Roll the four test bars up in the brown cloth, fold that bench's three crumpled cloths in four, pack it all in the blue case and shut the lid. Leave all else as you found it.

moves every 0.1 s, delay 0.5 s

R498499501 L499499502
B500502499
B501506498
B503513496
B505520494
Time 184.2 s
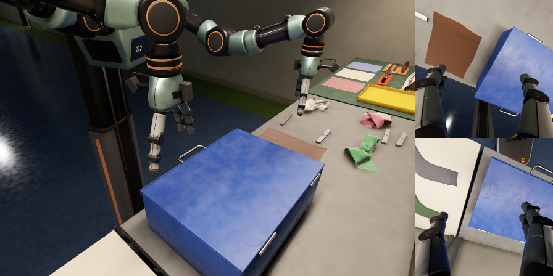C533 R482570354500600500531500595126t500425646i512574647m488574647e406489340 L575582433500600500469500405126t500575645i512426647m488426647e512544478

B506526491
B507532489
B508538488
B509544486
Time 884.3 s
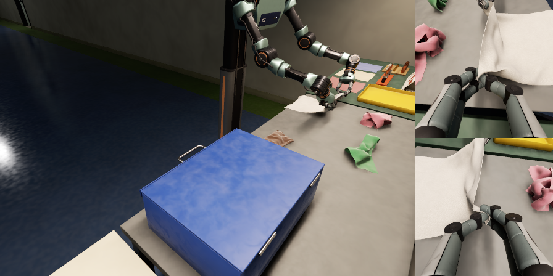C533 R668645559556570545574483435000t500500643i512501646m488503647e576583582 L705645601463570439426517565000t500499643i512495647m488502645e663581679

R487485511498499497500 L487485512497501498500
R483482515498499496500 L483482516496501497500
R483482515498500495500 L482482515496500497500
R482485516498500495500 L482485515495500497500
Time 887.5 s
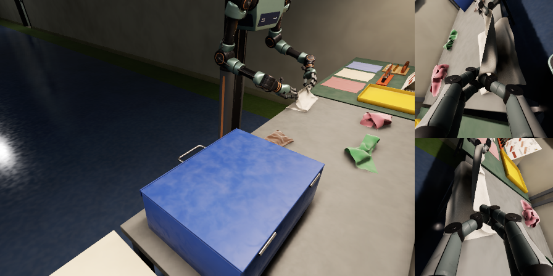C533 R630644592583548529556433451000t500501643i512500646m488503647e524594626 L667644634482548414444567549000t500499643i512496648m488502645e622589734

R512464486510499507500 L511467485507502511500
R511463486510499507500 L511466485506501511500
R511463487510498507500 L510467486505501511500
R511463488510498507500 L509471487504501512500
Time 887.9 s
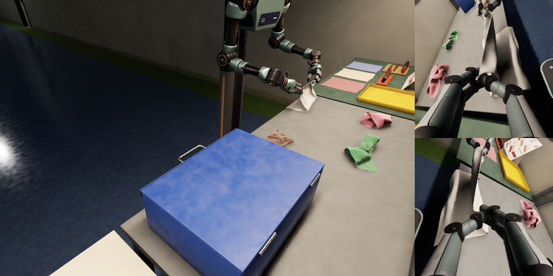C533 R635631587577552537563446444000t500501643i512500646m488503647e530596617 L672632629473551418437554555000t500499643i512495648m488502645e631590731

R509463490510499506500 L507475488502500513500
R508461491510500506500 L506477489501499513500
R507461493510499505500 L504478490500499513500
R507461493510499505500 L503479490499499514500
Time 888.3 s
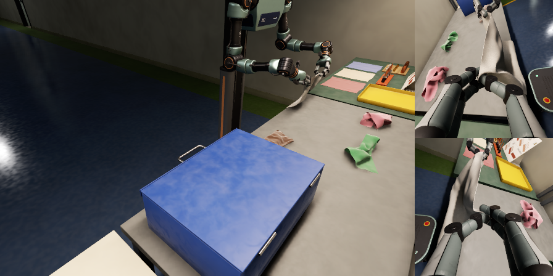C533 R640616581571554546569461439000t500501643i512500646m488503648e539597605 L677618623463553424430539560000t500498642i512495648m488502645e641590723

R507461493510499505500 L504479490499498514500
R508461492510500505500 L504480490499498514500
R507462493509500505500 L504481490499498513500
R507462495509499505500 L502483489498498513500
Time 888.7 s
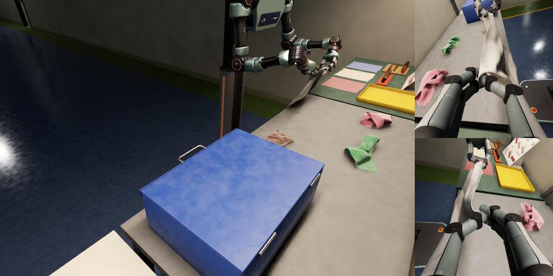C533 R644600578565553555573477436000t500501643i512500646m488503648e548595594 L680609618454548425424524561000t500498642i512496648m488502645e648590715

R507464496508499504500 L500487489497498512500
R508469500506500502500 L496495488493497511500
R507473503504500500500 L492503487490496509500
R507474506503500498500 L489509486488495508500
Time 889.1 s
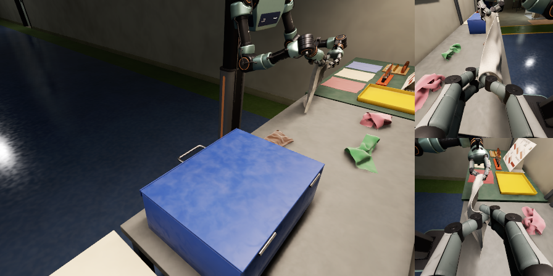C533 R648584574561550562574491434000t500501643i512500646m488503648e557591584 L681600613448537423420509559000t500498642i512496648m488502645e652589710

R507475506502500498500 L488511486487494508500
R508476506502500498500 L488511485487494508500
R508477506 L488512485487495508500
R508477506502500498500 L488511485487495508500
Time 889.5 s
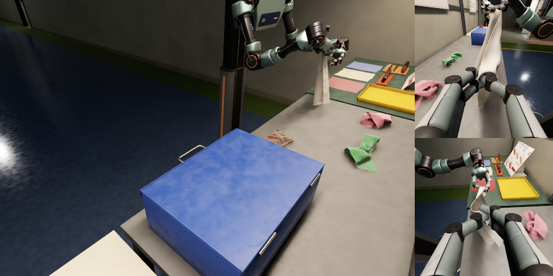C533 R651571574558546567575500434000t500501643i512500646m488503648e565586579 L681598608446521418417501555000t500498642i512496647m488502645e650590706

R507478505 L489510486488495507500
R504485504 L493506491492496504500
R501493502501500499500
hold
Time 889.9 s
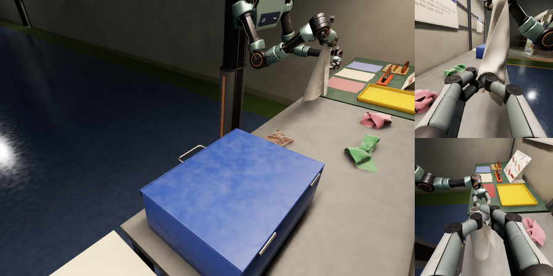C533 R655561576559543568575500434000t500501643i512500646m488503648e572584578 L676602601452499412412501548000t500498642i512496647m488502645e642593702

hold
hold
hold
L499499501
